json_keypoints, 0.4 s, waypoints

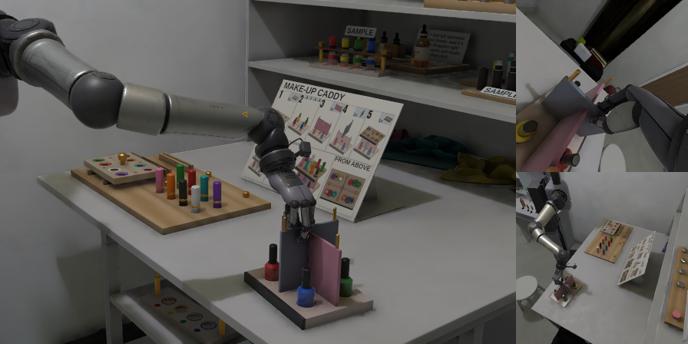R 142 -698 883, 1 -4 -100, -54 -84 3, 1, tips 13 32 104, 19 45 106, 5 45 105, -9 36 47. Base. Camera -838 -1145 1327, 84 46 -30, 48 -88 2
{"arm": {"points": [141.3, -692.7, 1002.6, 147.8, -689.2, 882.4, 136.6, -706.6, 883.0], "thumb": [12.7, 31.6, 103.9], "index": [19.4, 44.5, 105.9], "middle": [5.2, 45.2, 104.9], "ring": [-9.0, 35.8, 46.6]}, "base": [0.0, 0.0, 0.000]}

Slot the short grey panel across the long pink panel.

{"arm": {"points": [141.2, -692.3, 998.0, 147.4, -689.2, 877.8, 136.6, -706.0, 878.4], "thumb": [16.1, 51.4, 95.3], "index": [17.1, 33.5, 101.4], "middle": [4.6, 37.8, 101.4]}, "base": [0.0, -0.1, 0.000]}
